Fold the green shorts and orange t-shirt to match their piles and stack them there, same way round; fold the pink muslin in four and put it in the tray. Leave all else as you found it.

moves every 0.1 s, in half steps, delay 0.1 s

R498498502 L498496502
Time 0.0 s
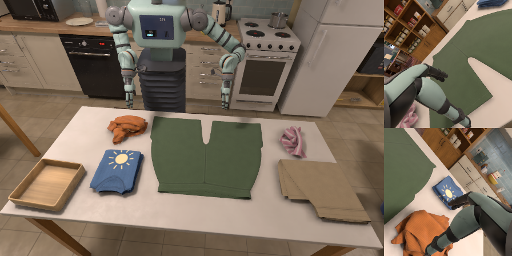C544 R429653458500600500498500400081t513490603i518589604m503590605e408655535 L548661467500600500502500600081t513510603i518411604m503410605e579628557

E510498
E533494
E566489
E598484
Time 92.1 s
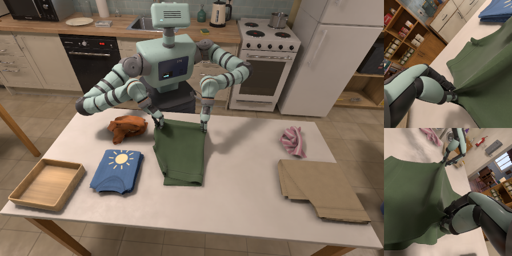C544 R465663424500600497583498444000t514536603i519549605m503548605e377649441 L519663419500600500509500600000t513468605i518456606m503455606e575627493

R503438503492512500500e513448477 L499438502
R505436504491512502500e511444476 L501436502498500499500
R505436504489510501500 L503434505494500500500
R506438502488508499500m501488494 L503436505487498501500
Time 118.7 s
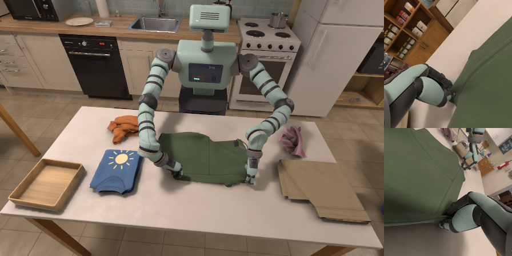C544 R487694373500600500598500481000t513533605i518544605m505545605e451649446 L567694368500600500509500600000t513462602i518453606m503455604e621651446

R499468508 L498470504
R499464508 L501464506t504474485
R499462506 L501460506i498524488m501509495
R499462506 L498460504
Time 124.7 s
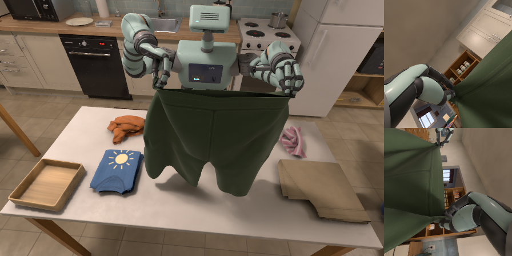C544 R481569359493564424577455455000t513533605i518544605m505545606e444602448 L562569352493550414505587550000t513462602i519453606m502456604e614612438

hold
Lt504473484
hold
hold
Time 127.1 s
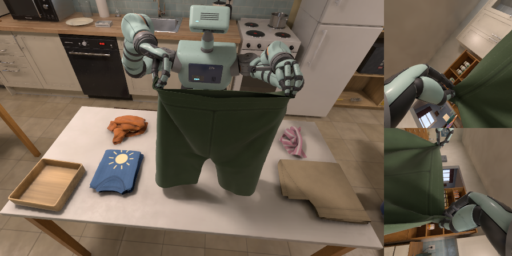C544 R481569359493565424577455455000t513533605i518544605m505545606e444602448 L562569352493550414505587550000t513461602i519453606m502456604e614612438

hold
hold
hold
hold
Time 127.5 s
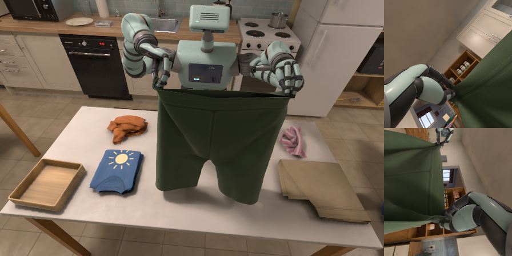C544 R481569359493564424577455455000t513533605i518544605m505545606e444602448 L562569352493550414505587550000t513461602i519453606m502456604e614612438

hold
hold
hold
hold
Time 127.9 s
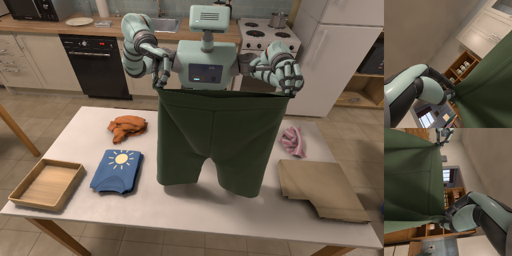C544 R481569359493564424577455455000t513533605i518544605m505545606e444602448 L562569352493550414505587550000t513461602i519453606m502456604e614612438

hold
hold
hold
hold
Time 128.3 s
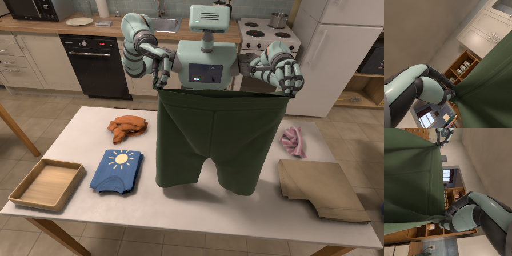C544 R481569359493564424577455455000t513533605i518544605m505545606e444602448 L562569352493550414505587550000t513461602i519453606m502456604e614612438

hold
hold
hold
hold
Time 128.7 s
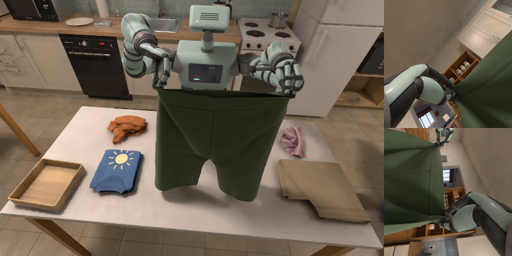C544 R481569359493564424577455455000t513533605i518544605m505545606e444602448 L562569352493550414505587550000t513461602i519453606m502456604e614612438

hold
hold
hold
hold
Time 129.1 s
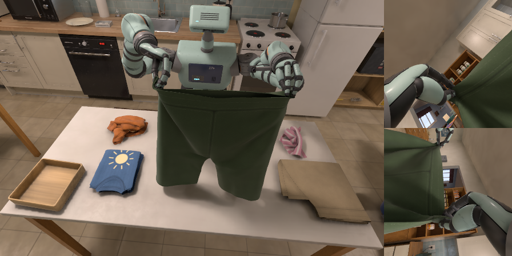C544 R481569359493564424577455455000t513533605i518544605m505545606e444602448 L562569352493550414505587550000t513461602i519453606m502456604e614612438

hold
hold
hold
hold
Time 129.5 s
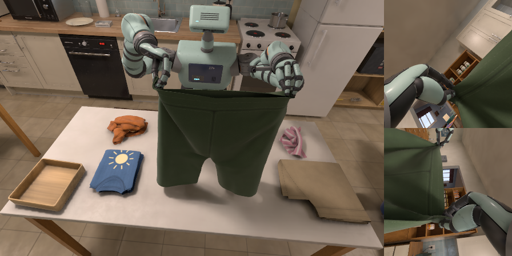C544 R481569359493565424577455455000t513533605i518544605m505545606e444602448 L562569352493550414505587550000t513461602i519453606m502456604e614612438

hold
hold
hold
hold
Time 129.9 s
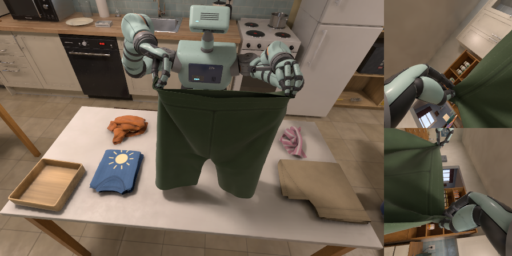C544 R481569359493564424577455455000t513533605i518544605m505545606e444602448 L562569352493550414505587550000t513461602i519453606m502456604e614612438

hold
hold
hold
hold
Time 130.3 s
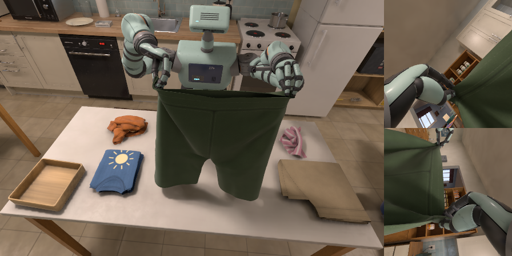C544 R481569359493564424577455455000t513533605i518544605m505545606e444602448 L562569352493550414505587550000t513461602i519453606m502456604e614612438

hold
hold
hold
hold
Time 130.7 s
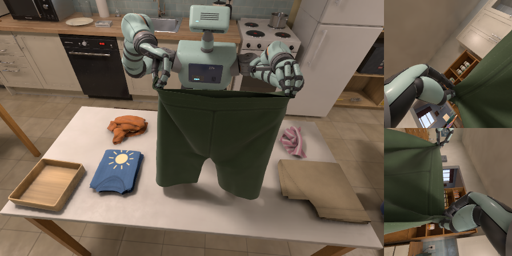C544 R481569359493564424577455455000t513533605i518544605m505545606e444602448 L562569352493550414505587550000t513461602i519453606m502456604e614612438

hold
hold
hold
hold
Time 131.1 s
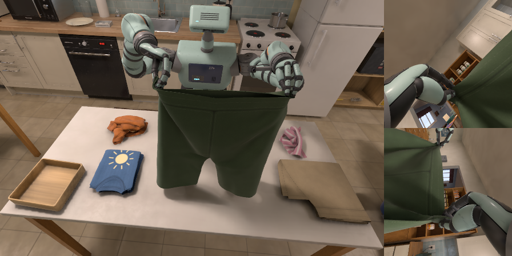C544 R481569359493564424577455455000t513533605i518544605m505545606e444602448 L562569352493550414505587550000t513461602i519453606m502456604e614612438

hold
hold
hold
hold
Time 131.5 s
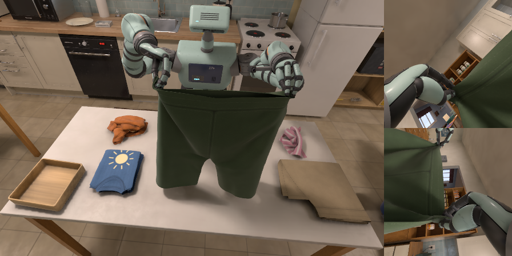C544 R481569359493564424577455455000t513533605i518544605m505545606e444602448 L562569352493550414505587550000t513461602i519453606m502456604e614612438

hold
hold
hold
hold
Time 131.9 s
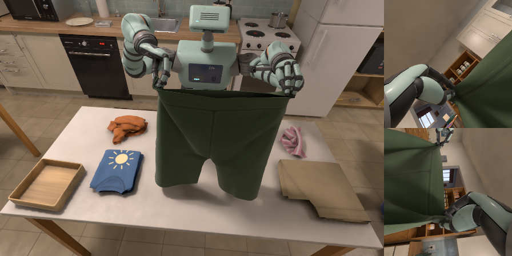C544 R481569359493564424577455455000t513533605i518544605m505545606e444602448 L562569352493550414505587550000t513461602i519453606m502456604e614612438

hold
hold
hold
hold
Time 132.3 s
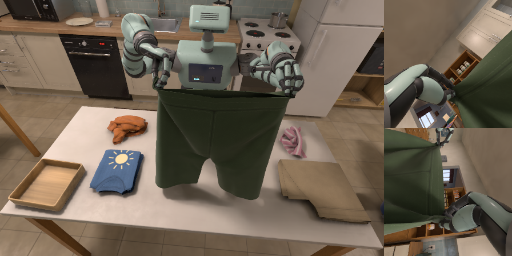C544 R481569359493564424577455455000t513533605i518544605m505545606e444602448 L562569352493550414505587550000t513461602i519453606m502456604e614612438

hold
hold
R500506500 L500506500
R500516496 L499518494
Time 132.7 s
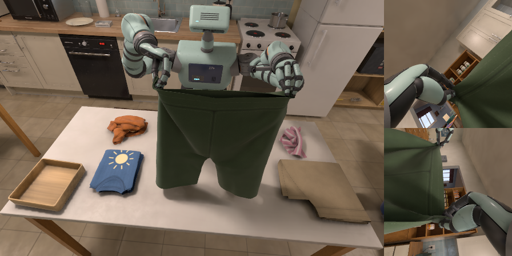C544 R481569359493564424577455455000t513533605i518544605m505545606e444603448 L562569352493550414505587550000t513461602i519453606m502456604e614613438

R499528492 L499528490
R499534490 L499532490
R501530494 L501528494
R506522501 L506522499
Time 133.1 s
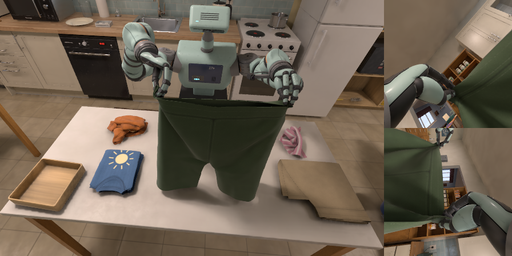C544 R481576357493565424577455455000t513533605i518544605m505545606e442608447 L562576349493550414505587550000t513461602i519453606m502456604e614617438

R512516505 L514516505
R523512508 L525514506
R535512507 L537510507e530506515
R547512508500500498500 L545510508
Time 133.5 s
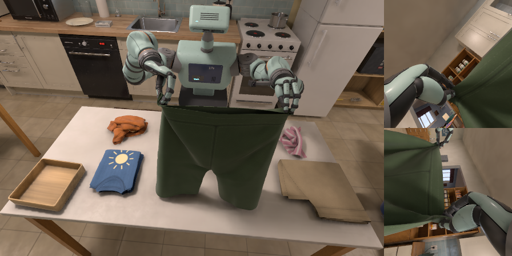C544 R485581357493564424577455455000t513533605i518544605m505545606e443611446 L566581349492550414505587550000t513461602i519453606m502456604e619620440

R555508509 L555508509
R559506513 L561506510
R562502514 L564502514
R560500515 L560500517
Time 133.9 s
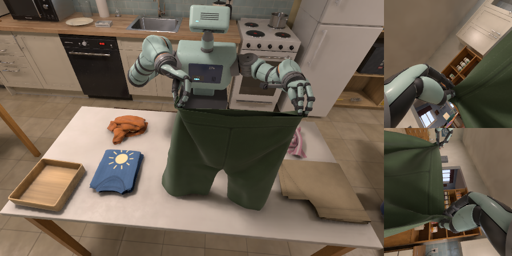C544 R497583358493564424577455455000t513533605i518544605m505545606e448611444 L578583351493550414505587550000t513461602i519453606m502456604e629621446

R548498516 L547498514
R533496513 L535498511
R515496509 L517496509
hold
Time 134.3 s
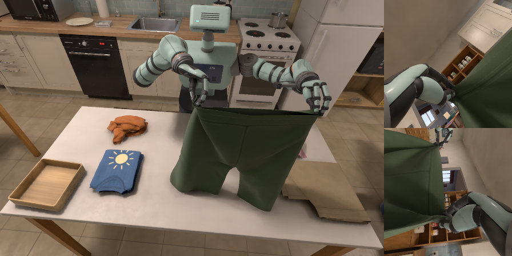C544 R507583360493564424577455455000t513533605i518544605m505545606e452611444 L588584353492550414504587550000t513461602i519453606m502456604e634621451

hold
hold
hold
hold
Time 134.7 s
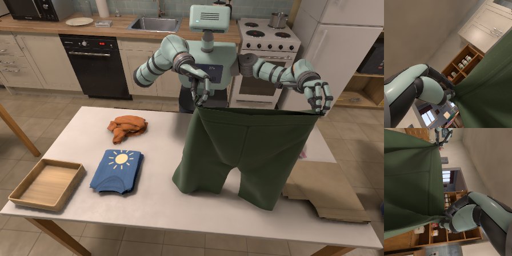C544 R507584360493564424577455455000t513533605i518544605m505545606e452611444 L588584353492550414505587550000t513461602i519453606m502456604e634620451

hold
hold
hold
hold
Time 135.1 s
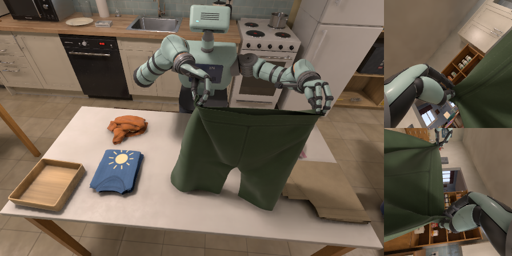C544 R508584360493564424577455455000t513533605i518544605m505545606e452611444 L588584353492550414504587550000t513461602i519453606m502456604e634621451

hold
hold
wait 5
R497506514502500500500 L497504514502500500500
R497518528504498502500 L497516528504502500500
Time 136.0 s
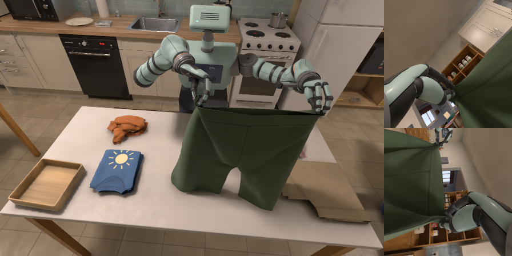C544 R508584361493565424577455455000t513533605i518544605m505545606e451612444 L588584353492550414504586550000t513461602i519453606m502456604e635621451

R496530543508498501500 L496528541508502499500e524500524
R495540553510496501500 L497538551512502499500
R493546561512496503500 L495546561514504497500
R494552565514496503500 L496552567516504497500
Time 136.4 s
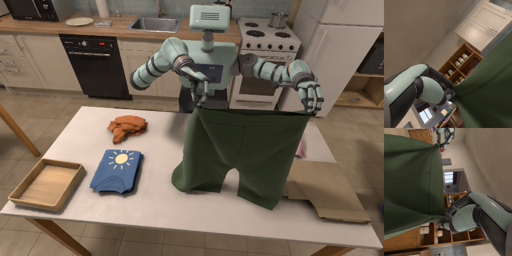C544 R507592370494569428579459454000t513533605i518544605m505545606e444618445 L588592362491556417506583555000t513461602i519453606m502456604e642621459

R494556567516494503500 L496554569516504499500
R494556567516494503500 L496554567516504499500
R494554567516496503500 L496554567518504496500
R494554569516496503500 L496556567518504496500
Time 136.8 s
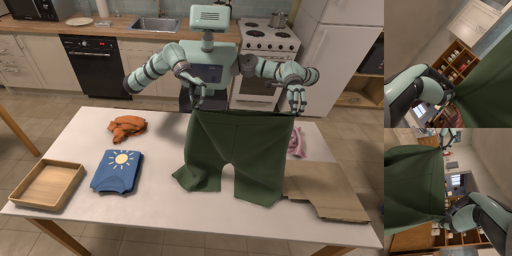C544 R506605384495576435581465453000t513533605i518544605m505545606e435624448 L587605377490565424509576564000t513461602i519453606m502456604e650619470

R494556569516494503500 L496556567518504498500
R494556567516494503500 L496554569518504498500
R494556567516496503500 L496554569516504497500
R494556567516496503500 L494554567516504497500
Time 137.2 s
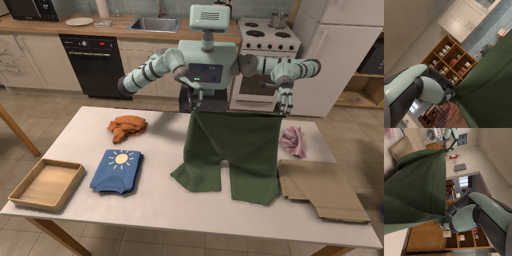C544 R506618399496582443584472453000t513533605i518544605m505545606e428628452 L586618391489573433512568572000t513461602i519453606m502456604e654612483

R496550563514494503500 L496552563516504499500
R495544555512496503500 L497544555516504499500
R496534543510498503500 L498534542512502499500
R497524530508498501500 L499522532508502499500
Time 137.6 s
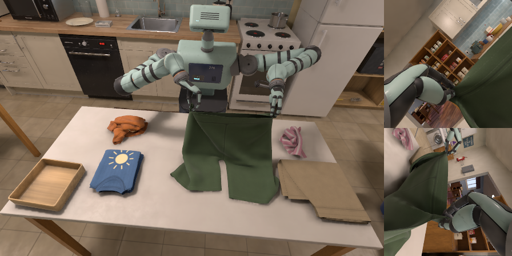C544 R505630411496587450586477453000t513533605i518544605m505545606e423631455 L586630404489580441515560579000t513461602i519453606m502456604e653602493

R497512516506498499500 L500510518
L501502508
hold
hold
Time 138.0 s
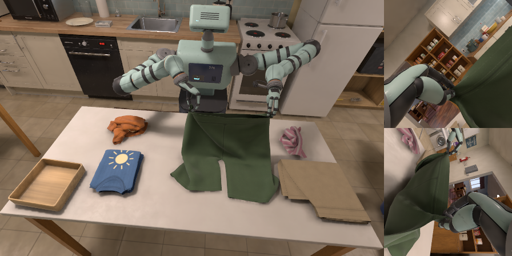C544 R505632414496588453586479454000t513533605i518544605m505545606e422631456 L585632407488581443516558580000t513461602i519453606m502456604e653599496

hold
hold
L500494504
hold
hold
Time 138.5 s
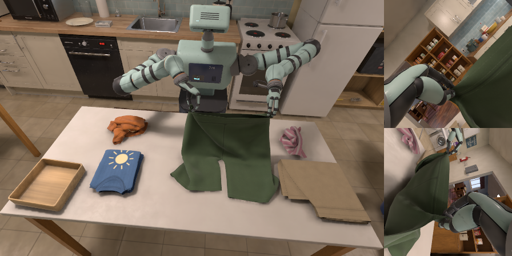C544 R505632414496588453586479454000t513533605i518544605m505545606e422631456 L586632407488582443516558580000t513461602i519453606m502456604e653598496

L500496504
hold
R498496504
hold
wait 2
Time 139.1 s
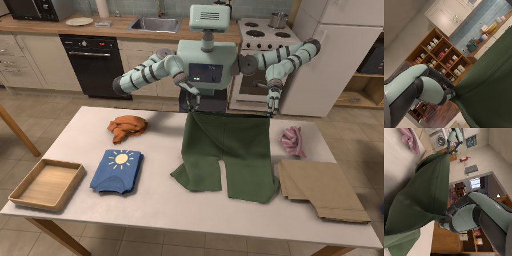C544 R505632414496588453586479454000t513533605i518544605m505545606e422631456 L586632407488582443516558580000t513461602i519453606m502456604e653598496

hold
R498508502502500500500 L498506504502500498500
R496520504504498502500 L498520504506502497500
R496532504506496501500 L498532504508504497500
R496542504508496501500 L498542504510506497500
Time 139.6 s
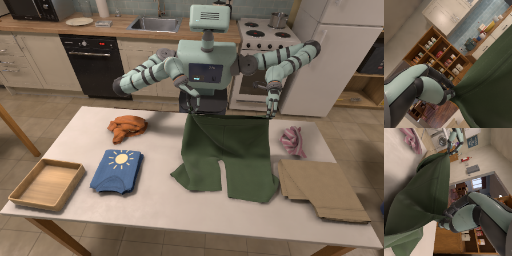C544 R505637414496590456587481454000t513533605i518544605m505545606e421634457 L585637407489584446518555582000t513461602i519453606m502456604e653600494

R496552504510494501500 L496552504512506497500
R494556505510494501500 L496556504512506497500
R494554505508494501500e499542512 L496552504512506497500
R494548505508496501500e501538510 L497546506510506497500
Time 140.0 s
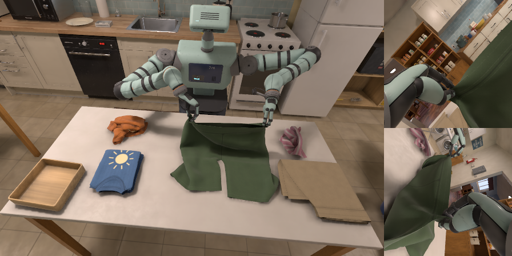C544 R504650415497593462589485457000t513533605i518544605m505545606e420642459 L585649408488588455523547585000t513461602i519453606m502456604e655607490

R496536504508496501500e501528508 L499536506508504499500
R498524504 L498524504506502499500
R498510504 L498510504
hold
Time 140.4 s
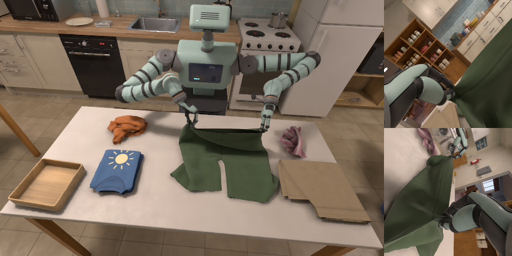C544 R504656415497594465590487458000t513533605i518544605m505545606e420647461 L584656408488590459525543587000t513461602i519453606m502456604e655611489

hold
hold
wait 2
R498496500
hold
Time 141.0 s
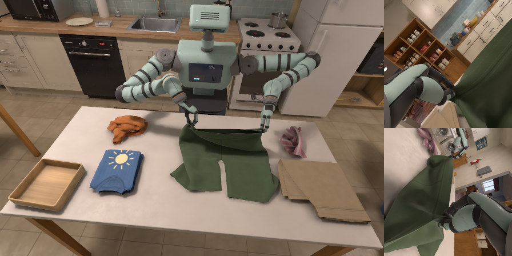C544 R504656415497594465590487458000t513533605i518544605m505545606e420646461 L584656408488590459525543587000t513461602i519453606m502456604e655611489

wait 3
R498498502
hold
B497500500
B487500500
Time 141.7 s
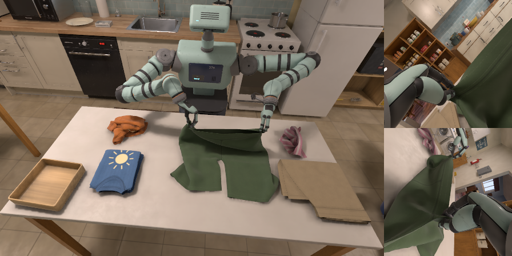C544 R503656415497594466590487458000t513533605i518544605m505545606e420647461 L584656408488590459525543587000t513461602i519453606m502456604e655611489

R499494506500500500500 B473500500
B460499500
L501490516 B450499500
B443499499
